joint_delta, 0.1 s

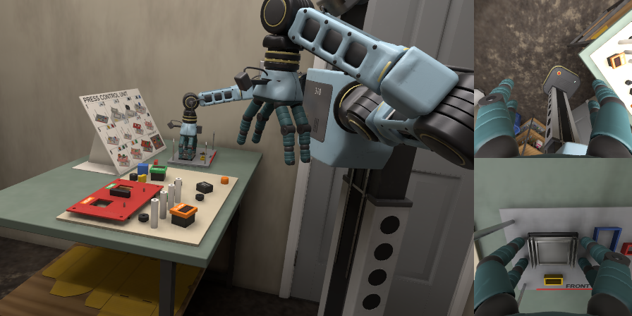R joints 66 79 -80 81 -92 76 -76, 443 -519 834, 1 0 -100, -21 -98 0, 82, tips 19 -49 131, 19 49 131, -19 49 131, -19 -49 131. L joints 130 85 -96 133 -63 112 -9, 301 300 1092, 0 0 -100, 48 -88 0, 112, tips 19 66 131, 19 -66 131, -19 -66 131, -19 66 131. Torso joints 669. Base. Camera 456 878 1237, -15 -95 -28, -99 13 9

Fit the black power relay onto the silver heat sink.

R519513515518500534504478t500511500i500489500m500489500r500512500 L500501500500500500500500 B500500500
